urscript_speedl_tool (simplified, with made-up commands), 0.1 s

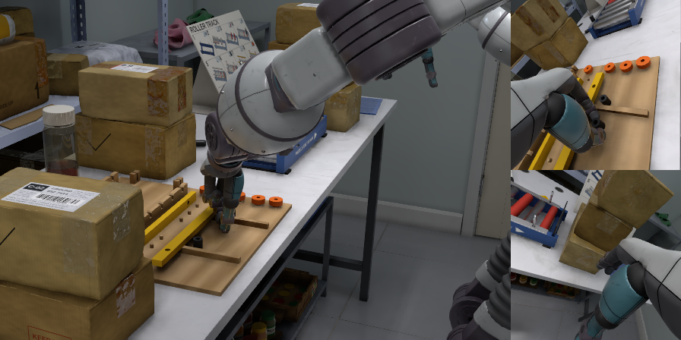R 447 450 2032, 0 100 0, -80 0 60, 119, tips 21 -14 152, 30 130 154, 6 130 155. L -48 587 1325, -2 100 4, 34 4 -94, 6, tips 22 -39 152, 24 -75 154, 9 -54 89. Base. Camera 617, 1 34 94, 100 -3 0

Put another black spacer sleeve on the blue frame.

right: speedl(in_tool([0.000, 0.000, 0.000, 0.00, 0.00, 0.00]), a=5)
right: rq_move(0)
right: set_thumb([0.000, 0.000, 0.000])
right: set_index([0.000, 0.000, 0.000])
right: set_middle([0.000, 0.000, 0.000])
left: speedl(in_tool([0.000, 0.000, 0.000, 0.00, 0.00, 0.00]), a=5)
left: rq_move(229)
left: set_thumb([0.000, 0.000, 0.000])
left: set_index([0.000, 0.000, 0.000])
left: set_middle([0.004, -0.001, -0.012])
set_base([0.000, 0.000, 0.00])
